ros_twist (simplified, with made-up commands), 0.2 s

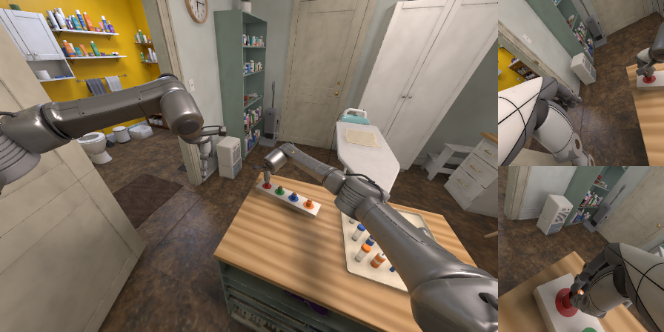R 842 -167 78, 3 0 -100, 99 -15 3, 4, tips 17 39 134, 25 57 135, 7 62 135, -12 46 60. L 639 94 337, 0 0 -100, -100 0 0, 104, tips 9 10 133, 25 -112 135, 6 -113 135, -11 -113 131. Base. Camera 146 -7 661, 82 -7 -57, -8 -100 0

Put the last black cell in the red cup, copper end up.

right_twist: {linear: {x: 0.000, y: 0.000, z: -0.015}, angular: {x: 0.00, y: 0.00, z: 0.00}}
right_gripper: {position: 0.000}
right_thumb: {thumb_x: 0.000, thumb_y: 0.000, thumb_z: 0.000}
right_index: {index_x: 0.000, index_y: 0.000, index_z: 0.000}
right_middle: {middle_x: 0.000, middle_y: 0.000, middle_z: 0.000}
right_ring: {ring_x: 0.000, ring_y: 0.000, ring_z: 0.000}
left_twist: {linear: {x: 0.002, y: 0.002, z: -0.001}, angular: {x: 0.00, y: 0.00, z: 0.00}}
left_gripper: {position: 0.104}
left_thumb: {thumb_x: 0.000, thumb_y: 0.000, thumb_z: 0.000}
left_index: {index_x: 0.000, index_y: 0.000, index_z: 0.000}
left_middle: {middle_x: 0.000, middle_y: 0.000, middle_z: 0.000}
left_ring: {ring_x: 0.000, ring_y: 0.000, ring_z: 0.000}
cmd_vel: {linear: {x: 0.000, y: 0.000}, angular: {z: 0.00}}
